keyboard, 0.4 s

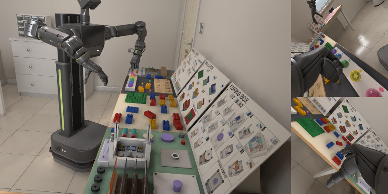R -219 348 1034, 0 100 0, 100 0 6, 81, tips 13 -10 103, 18 89 104, 3 90 105, -11 90 102, -24 88 86. L -61 425 1604, 0 100 -1, 25 1 97, 0, tips 18 -37 68, 15 -40 104, 5 -37 63, -9 -34 56, -18 -32 50. Base. Camera 515, 3 36 93, 100 -8 0

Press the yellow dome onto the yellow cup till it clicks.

L> d1 f1 w11 index 0 3 0
